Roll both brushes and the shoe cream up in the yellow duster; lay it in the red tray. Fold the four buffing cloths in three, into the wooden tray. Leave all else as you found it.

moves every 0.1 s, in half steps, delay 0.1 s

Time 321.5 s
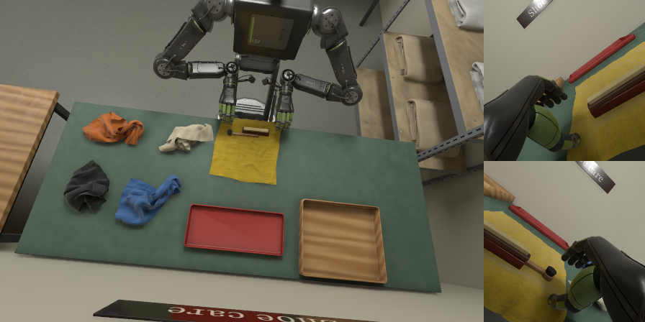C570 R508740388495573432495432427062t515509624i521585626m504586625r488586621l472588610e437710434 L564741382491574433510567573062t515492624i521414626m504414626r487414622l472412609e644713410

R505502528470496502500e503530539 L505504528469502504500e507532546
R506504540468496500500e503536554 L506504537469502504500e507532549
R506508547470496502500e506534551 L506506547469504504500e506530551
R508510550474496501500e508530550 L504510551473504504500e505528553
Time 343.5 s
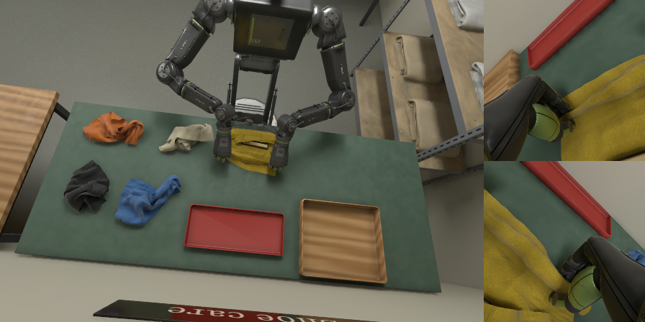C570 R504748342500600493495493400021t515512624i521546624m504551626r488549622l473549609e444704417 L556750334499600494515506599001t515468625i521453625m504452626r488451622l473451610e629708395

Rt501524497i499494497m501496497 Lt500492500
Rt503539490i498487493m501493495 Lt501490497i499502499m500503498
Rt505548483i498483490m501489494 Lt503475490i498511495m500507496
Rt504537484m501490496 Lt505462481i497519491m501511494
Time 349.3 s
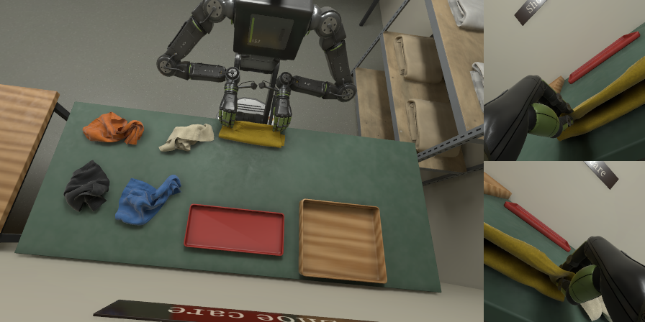C570 R508739379494579438492438422000t514536622i521546624m503544624r488547622l473549609e438717442 L561740375495579440508561579000t514462624i522452625m504453625r488453622l473451610e643721419

R501500509494500502500 L501502509493500500500
R503502518487500502500 L503504518487500502500
R502506520484500501500 L504506524482500503500
R502506520481500501500 L504508524482500503500
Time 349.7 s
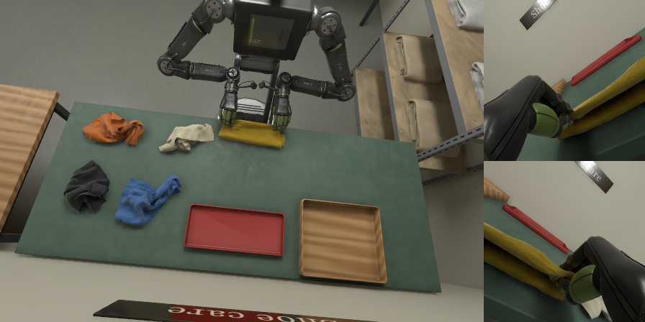C570 R509740381493573433492432427000t514536622i521546624m503544624r488547622l473549609e438719445 L562741378494574433507567574000t514462624i522452625m504454625r488453622l473451610e643723422

R502510520482500503500 L503512522482500503500e499506513
R503512518482500503500 L502514520482500503500
R503514515484500501500 L501514516484500501500
R502512513488500501500 L500512514488500501500
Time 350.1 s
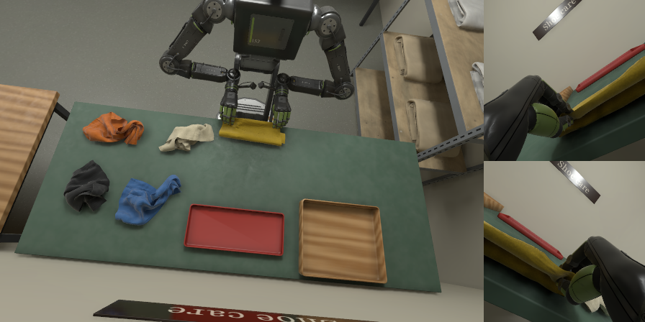C570 R509742384492564423493423437000t514536622i521546624m503544624r488547622l473549609e440721449 L562744382493564424506577564000t514462624i522452625m504454625r488453622l473451610e643724425

R501506509493498500500 L501506509
hold
hold
hold
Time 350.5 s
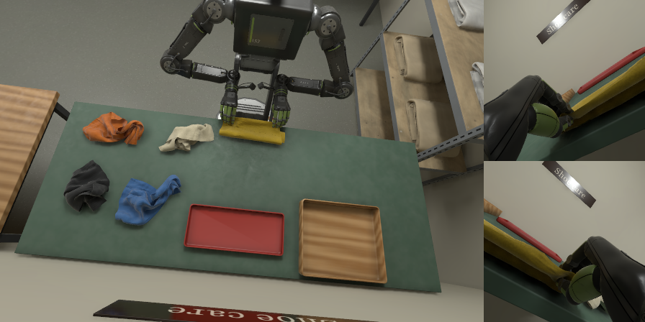C570 R509743385492561421494421439000t514536622i521546624m503544624r488547622l473549609e440721450 L562745383493563422506578562000t514462624i522452625m504454625r488453622l473451610e643725426

Rt505526488i497484492m502495496r499502500l499502500 Lt505466482i497518491m501507495r499497500l499497500
R499498503t503509497i499502499m500509501r499510501l498509501 L499498503t502487494i499498500m500492500r499489501l497486502
Rt501487502i501523502m499523502r499528502l498522501 Lt501514500i500477502m500476501r499477502l498474501
Rt501479503i500529501m499530501r500527500l501528500 Lt500524501i500472500m500472502r500477500l500476500
Rt501475503i499527500m500525500r501520499 Lt501528502i499474499m501479500r501484499
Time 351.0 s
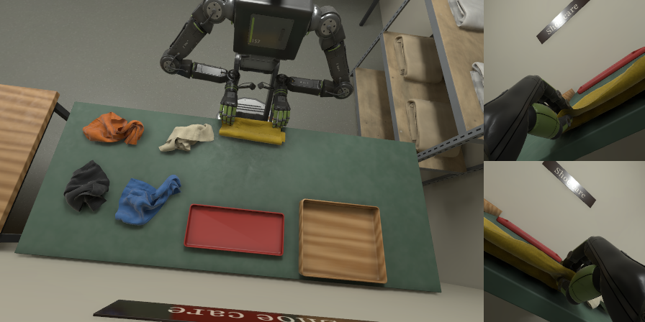C570 R509743385492561421494421439021t515529623i522564626m503565626r487570624l471569611e440721450 L562744383493563422506578562021t515470624i522434627m504434626r487433623l470429611e643725426

Rt500486501i499515499r501508498l502510499 Lt500515500i499487498m500488499r501491498l502492498
Rt500496500i499505499m501504499l500504499 Li500496499r500493499l501495499
Ri500501500 Lt500499500m500498500r500495500
L501498502t500499500
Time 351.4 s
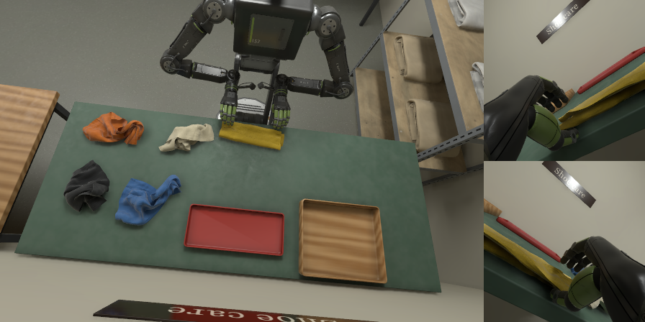C570 R509743385492561421494421439046t515517624i521578625m504578625r487578622l472580609e439721450 L562744383493563422506578562048t515485624i521422625m504422625r487423621l472420609e643725426

Rt500498500
R501498502 L501498502497500499500
R501496504498500501500 L501496504496500501500
R502494506496500501500 L500496507496500501500
R502494506496500501500 L500494507496500501500
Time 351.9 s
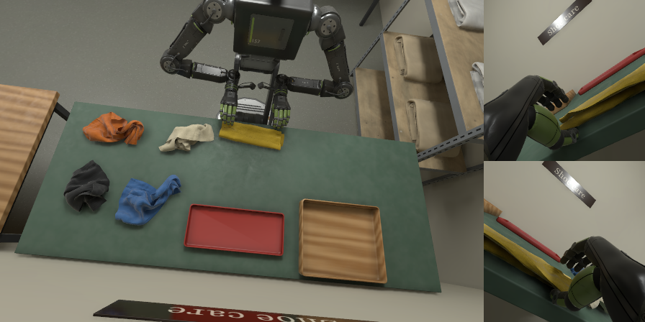C570 R509743386492561421494420440047t515515624i521578625m504578625r487578622l472581609e440722450 L562744384492561421506579561047t515484624i521422625m504422625r488422622l472420609e643725427

R501494509496500501500t500501500 L501492509496500501500
R501492512496500501500 L502492510496500501500
R502492513496500501500 L504492512496500501500
R503492515496500501500 L503492515496500501500
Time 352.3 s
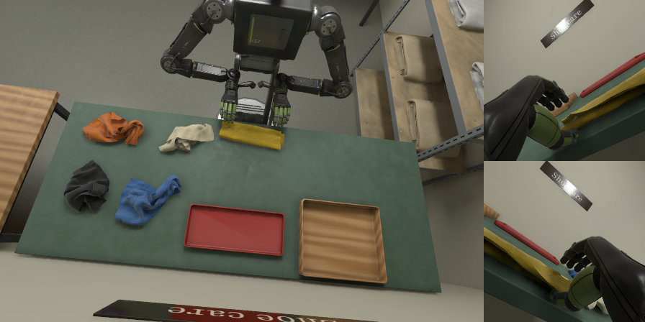C570 R509741388492558419494418442047t515516624i521578625m504578625r487578622l472581609e440722451 L563743386492558419506581558047t515484624i521422625m504422625r488422622l472420609e643725428

R503492518494500499500e503502501 L501492516496500501500
R502492520493500500500 L501494519496500501500
R502492520 L500494522496500501500
R503494522496500501500 L502492523496500501500
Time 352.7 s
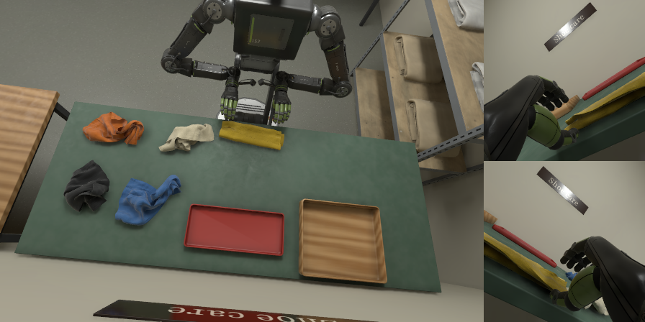C570 R510740392492554416494416446047t515516624i521578625m504578625r487578622l472581609e440723452 L563741389492556417506583555047t515484624i521422625m504422625r488422622l472420609e643726430

R503494522496500501500 L503492522496500501500
R502492520496500501500 L504492519496500501500
R502494513 L503494515496500501500
R502496506
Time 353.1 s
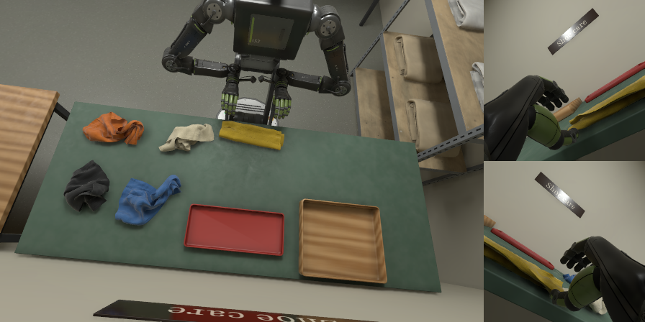C570 R510738396492552415495414448047t515516624i521578625m504578625r487578622l472581609e440723455 L563739394491553415505585553047t515484624i521422625m504422625r488422622l472420609e643727432

hold
hold
hold
hold
hold
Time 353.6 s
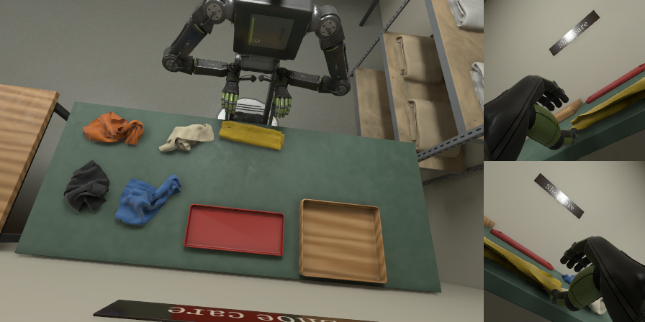C570 R510738397492552415495414448047t515516624i521578625m504578625r487578622l472581609e440723455 L563739394491552415505585552047t515484624i521422625m504422625r488422622l472420609e643727432

R499500498 L499500498
hold
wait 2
R494490487503494501500 L501490487503502498500
R485482474506488501500 L502482472506506498500
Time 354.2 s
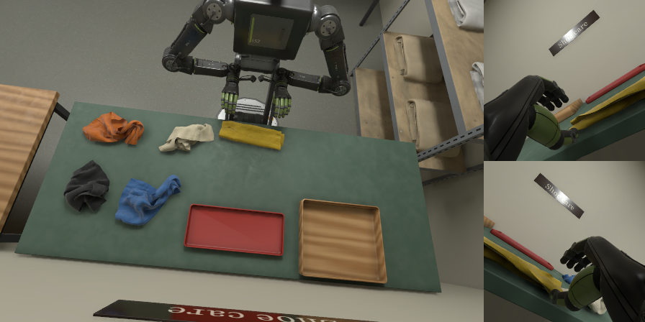C570 R510738396492552415495415448047t515516624i521578625m504578625r487578622l472581609e439722454 L563739394491553415505585552047t515484624i521422625m504422625r488422622l472420609e644727431

R479480466509482499500 L502478460509510499500
R474478462512478499500 L504478456513510498500
R474480462516476501500 L506478452519512496500
R477482463517476503500 L507478454523514494500
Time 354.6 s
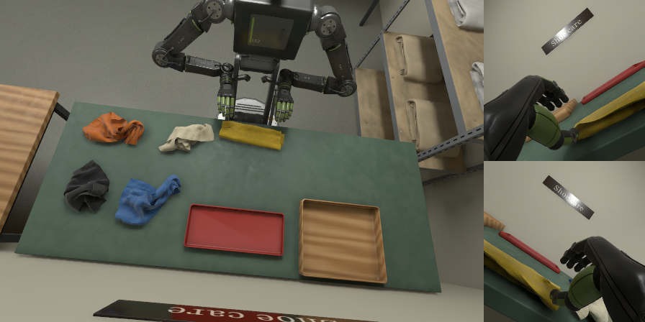C570 R506734388504558419504419442047t515516624i521578625m504578625r487578622l472581609e427708452 L564735385487560421511580559047t515484624i521422625m504422625r488422622l472420609e650719426

R479484466518476505500e456420496 L509478457526512492500
R480486468519476504500 L509480457527512493500
R480486470519476504500 L509482460527514493500
R480488475519476504500 L509486464527514493500
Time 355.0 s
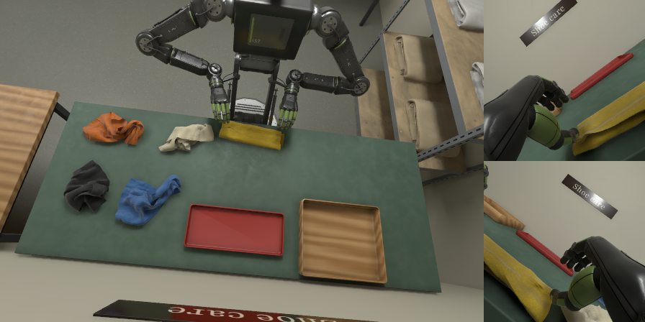C570 R502731381516570430518428433047t515516624i521578625m504578625r487578622l472581609e419691453 L565732375483575436521566572047t515484624i521422625m504422625r488422622l472420609e656708419

R482490478518474505500 L509490467529512492500
R485494481517474503500 L508492470528512491500
R483496483512472504500 L507494471525512490500
R483496485508470504500 L506496474523510491500
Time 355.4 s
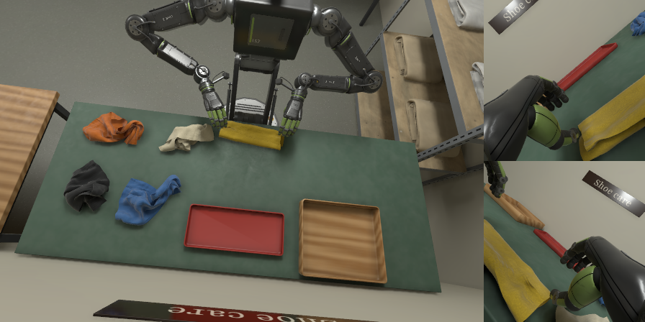C570 R498730377526579444534438429047t515516624i521578625m504578625r488578622l472581609e415680456 L567730368483588455532548582047t515484624i521422625m504422625r488422622l472420609e660696414

R482498488508470504500 L506498474524510488500
R483502490506470505500 L505498475524510488500
R486504490505470504500 L504498478522508490500e499464474
R487504492505472504500 L505500482520508491500
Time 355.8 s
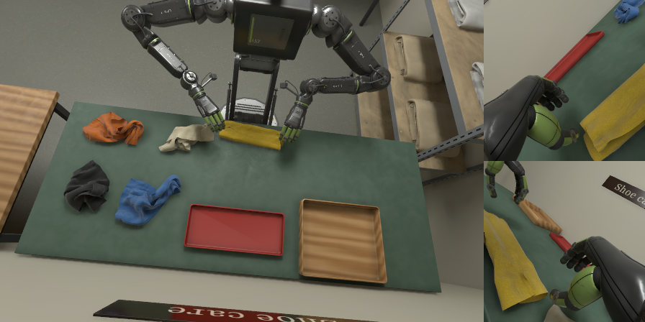C570 R495731374534583455552444436047t515516624i521578625m504578625r488578622l472581609e414677458 L568731362488595473541530586047t515484624i521422625m504422625r488422622l472420609e660688409

R488506496505476504500 L504500485519508492500
R489506498505480504500 L504500488516508491500
R492506498505482504500 L503500491513506494500
R492504498504484502500 L503500493511506495500
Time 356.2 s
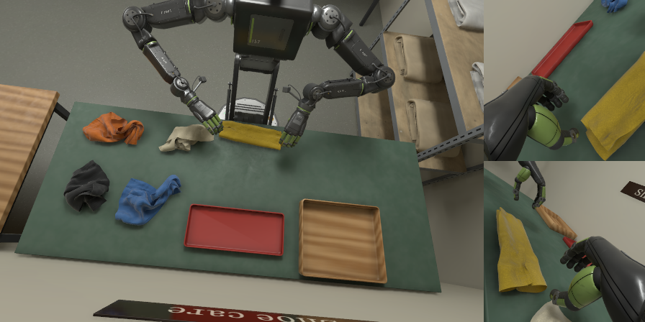C570 R492733373539585465565448444047t515516624i521578625m504578625r488578622l472581609e415680458 L569731359493599486548515586047t515484624i521422625m504422625r488422622l472420609e659684405

R494502499503488501500 L502500496509504496500
R497500502501490502500 L502500499508502497500
R499500503 L502500499
R501498502500498500500
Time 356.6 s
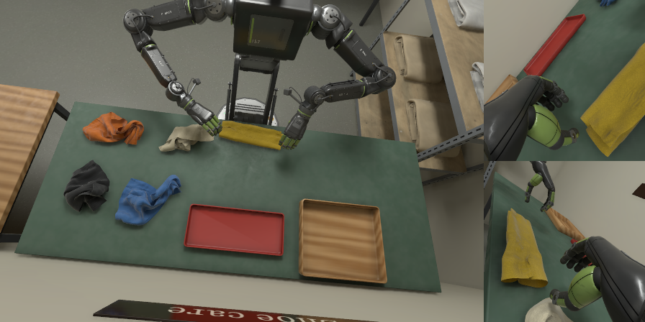C570 R490734373540587471570450449047t515516624i521578625m504578625r488578622l472581609e415681457 L570732358496600493550508586047t515484624i521422625m504422625r488422622l472420609e658683404

hold
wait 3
R502498503 L502498503
hold
L502498503
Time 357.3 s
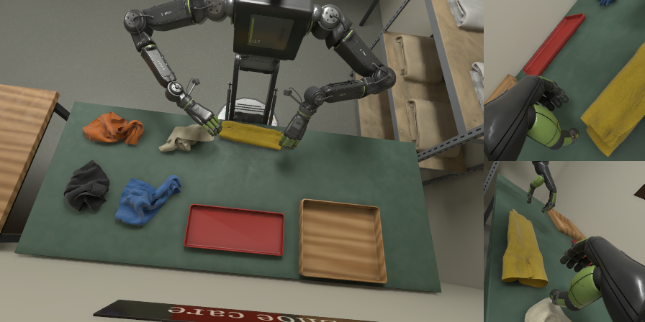C570 R491734373541586471570450449047t515516624i521578625m504578625r488578622l472581609e415681457 L570732358496600493550508586047t515484624i521422625m504422625r488422622l472420609e658683404

hold
hold
R507502510497500495500t500505500i500495500m500496500r500495500l500494500
R513504518494500492500
R516506520493500490500i500495500m500496500r500495500l500494500
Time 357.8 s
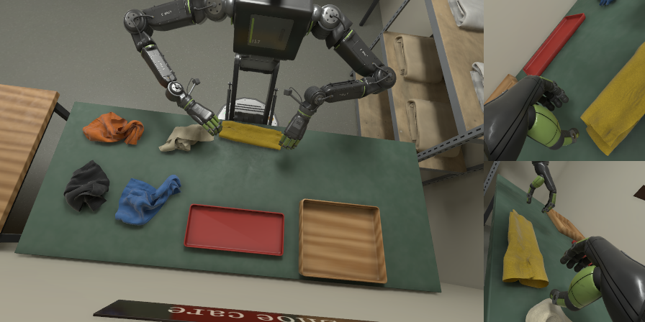C570 R491734374543585470569447450043t515518624i521576625m504576625r488576622l472578609e415683459 L570732358496600493550508586047t515484624i521422625m504422625r488422622l472420609e658683404

R515508519490500490500t500503500i500495500m500496500r500495500l500496500
R514512517491500487500t500503500m500496500
R512514514491500487500t500503500r500498500
R508516509489500488500t500503500m499500500
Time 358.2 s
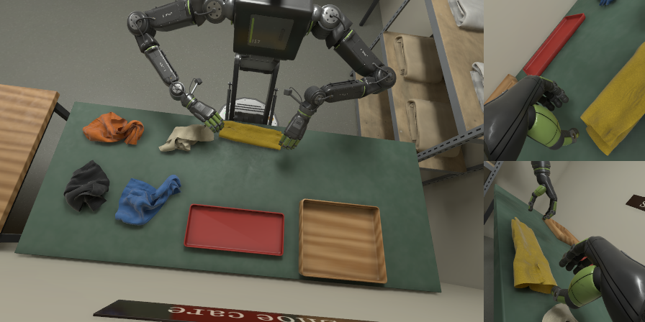C570 R495736377550579464564438454033t515522624i521570625m504571625r488570622l472573609e417690463 L570732358496600493550508586047t515484624i521422625m504422625r488422622l472420609e658683404

R506518505489500488500t501511498i500494499m500498500
R504516502493500490500t500502500i500498500m500499500
R501514502494500492500t500508498i500495499m500497499
Rt499495501i500503500m500500501
